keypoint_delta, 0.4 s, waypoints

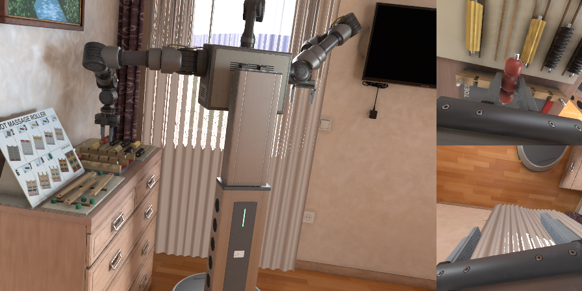R 484 253 2246, 0 100 0, -96 0 -26, 110. L -495 513 1975, 0 100 0, 100 0 -9, 27. Base. Camera 601, 3 24 97, 99 -11 0

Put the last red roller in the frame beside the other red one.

R501500500 L437502429474501503526501498 B500500500
